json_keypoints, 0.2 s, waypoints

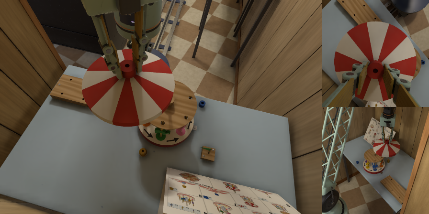R 716 228 390, 1 -1 -100, -65 76 -2, 38. Camera 994 367 733, -48 -8 -88, -25 97 5
{"arm": {"points": [714.4, 229.6, 510.1, 735.2, 206.4, 390.6, 697.1, 250.5, 389.6]}}

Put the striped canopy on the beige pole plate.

{"arm": {"points": [661.5, 317.6, 520.1, 678.3, 298.6, 400.1, 645.2, 336.6, 400.1]}}
